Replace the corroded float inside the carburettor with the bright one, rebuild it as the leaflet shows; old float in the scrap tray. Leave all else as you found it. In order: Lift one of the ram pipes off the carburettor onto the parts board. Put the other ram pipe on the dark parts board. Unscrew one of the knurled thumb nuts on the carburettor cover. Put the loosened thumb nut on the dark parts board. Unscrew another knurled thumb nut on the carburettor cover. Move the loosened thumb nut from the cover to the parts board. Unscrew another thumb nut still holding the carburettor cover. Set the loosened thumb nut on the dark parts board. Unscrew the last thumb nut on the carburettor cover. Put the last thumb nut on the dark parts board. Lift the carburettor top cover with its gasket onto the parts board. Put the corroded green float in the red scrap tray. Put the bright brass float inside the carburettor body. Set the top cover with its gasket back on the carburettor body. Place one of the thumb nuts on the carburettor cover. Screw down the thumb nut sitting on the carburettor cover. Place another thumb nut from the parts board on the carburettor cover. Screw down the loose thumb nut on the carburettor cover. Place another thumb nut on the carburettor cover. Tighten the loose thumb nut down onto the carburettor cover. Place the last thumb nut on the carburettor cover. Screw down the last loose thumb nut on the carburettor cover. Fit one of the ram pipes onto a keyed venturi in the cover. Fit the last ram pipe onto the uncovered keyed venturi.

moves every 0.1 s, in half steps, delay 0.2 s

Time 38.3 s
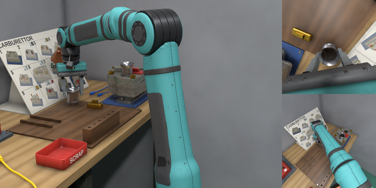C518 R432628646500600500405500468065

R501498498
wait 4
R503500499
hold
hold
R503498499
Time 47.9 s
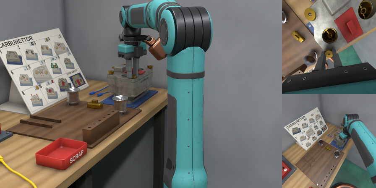C518 R491609647500600500572500569022

hold
R499498497500454500500
R499498497500410500500
R499498497500372500500
R499498497500364500500
R499498497500362500500
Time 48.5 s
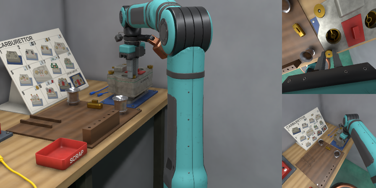C518 R491609647500600500548500587022

R499498497500362500500
R499498497500362500500
R499498497500362500500
R499498497500362500500
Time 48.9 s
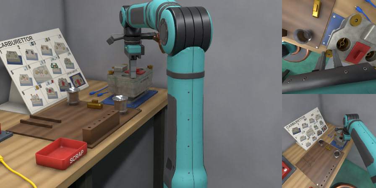C518 R491609647500600500470500595022

R499498497500362500500
R499498497500362500500
R499498497500362500500
R499498497500362500500
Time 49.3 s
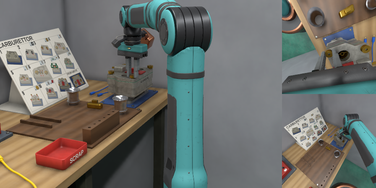C518 R491609647500600500410500543022

R499498497500362500500
R499498497500362500500
R499498497500362500500
R499498497500362500500
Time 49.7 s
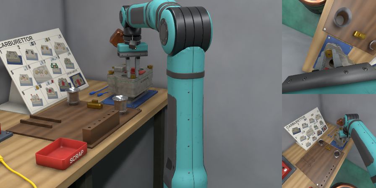C518 R492609647500600500407500464022

R499498497500362500500
R499498497500364500500
R499498497500364500500
R499498497500362500500
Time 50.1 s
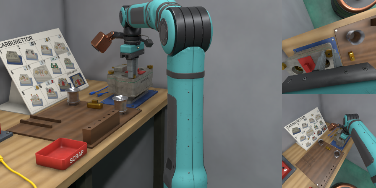C518 R492609647500600500462500408022

R499498497500362500500
R499498497500362500500
R499498497500362500500
R499498497500362500500
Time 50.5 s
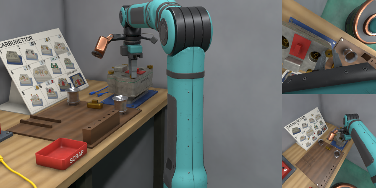C518 R492609647500600500541500409022

R499498497500362500500
R499498497500364500500
R499498497500394500500
R499498497500440500510
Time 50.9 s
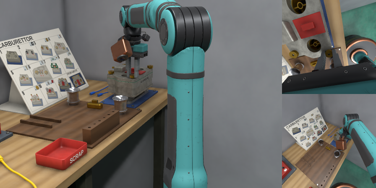C518 R492609647500600500594500467022

R499498497500510500508
R499498497500572500500
R499498497500614500500
R500498496500632500500
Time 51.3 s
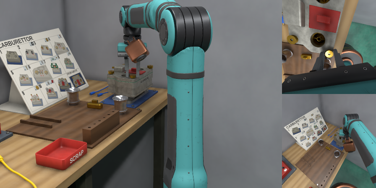C518 R491609647500600500600500495030

R502498496500636500500
R502498496500636500500
R501496498502636501500
R501498498502636501500
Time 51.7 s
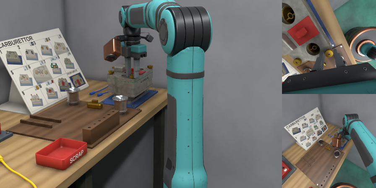C518 R491609647501600500569499428030

R501496498502638501500
R501498498502638501500
R499498497502636501500
R499498497502636501500
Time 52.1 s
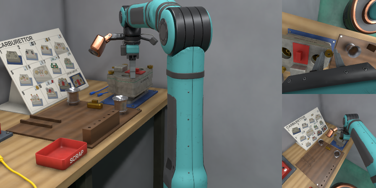C518 R492609647500600500495500400030

R499498497502636501500
R499496497500636500500
R499498497500636500500
R501498498500636500500
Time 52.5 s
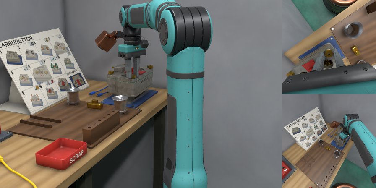C518 R491609647500600500425500434030

R501498498501636498500
R501496498501636498500
R499496497501636498500
R499498497503636499500
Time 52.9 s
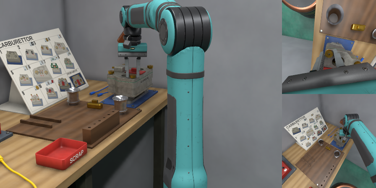C518 R492609647500600499400500508030

R499498497500636500500
R499498497500638500500
R501498498500638500500
R501498498501636498500
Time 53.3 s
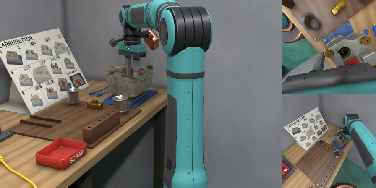C518 R491609647500600500437500578030

R501498498500636500500
R499498497500636500500
R499498497500636500500
R499496497498616499500
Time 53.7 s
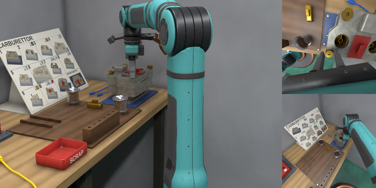C518 R491609647500600500513500599030

R501496498498574499500
hold
R501498498500508500500
hold
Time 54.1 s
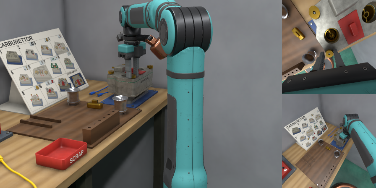C518 R491609647500600500568500574030

hold
R499498497500454500470
R501498498500410500500
R499498497500374500500
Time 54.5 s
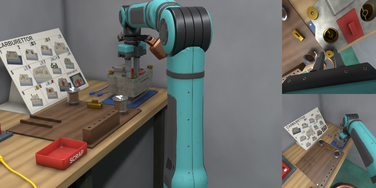C518 R491609647500600500568500573026

R499498497500366500500
R499498497500364500500
R499498497500364500500
R499498497500362500500
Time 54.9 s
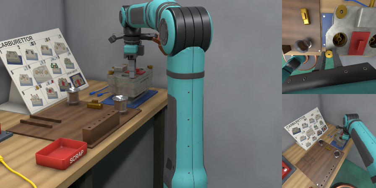C518 R491609647500600500506500600022

R499498497500362500500
R499498497500362500500
R499498497500364500500
R499498497500364500500
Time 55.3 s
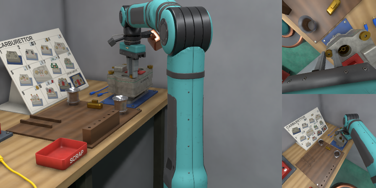C518 R491609647500600500432500573022

R499498497500364500500
R499498497500364500500
R499498497500364500500
R499498497500364500500
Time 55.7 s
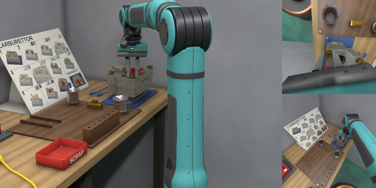C518 R492609647500600500400500501022

R499498497500364500500
R499498497500364500500
R499498497500364500500
R499498497500362500500
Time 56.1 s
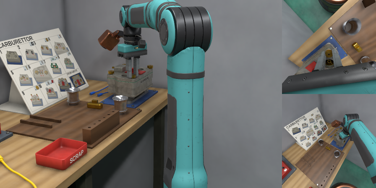C518 R492609647500600500429500429022

R499498497500362500500
R499498497500362500500
R499498497500364500500
R499498497500364500500
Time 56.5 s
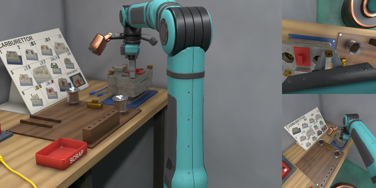C518 R492609647500600500503500400022

R499498497500364500500
R499498497500364500500
R499498497500364500500
R499498497500366500500
